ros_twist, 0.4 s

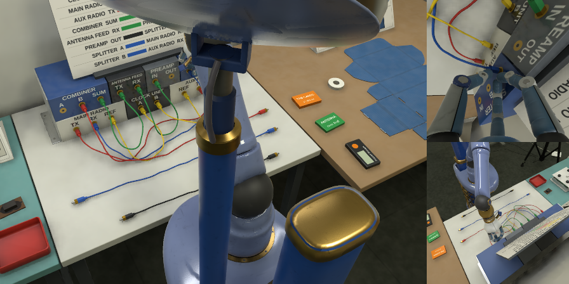R 637 -161 158, 45 0 -89, 89 0 45, 6, tips 0 -19 149, 7 2 144, -6 3 144. Base. Camera -390 350 1024, 59 -34 -73, -49 -87 2

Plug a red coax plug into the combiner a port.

twist: {linear: {x: -0.085, y: -0.030, z: 0.040}, angular: {x: 0.01, y: 0.11, z: -0.37}}
gripper: {position: 0.024}
thumb: {thumb_x: 0.000, thumb_y: -0.027, thumb_z: 0.005}
index: {index_x: 0.032, index_y: 0.019, index_z: 0.008}
middle: {middle_x: -0.032, middle_y: 0.017, middle_z: 0.008}
cmd_vel: {linear: {x: 0.001, y: 0.000}, angular: {z: 0.001}}
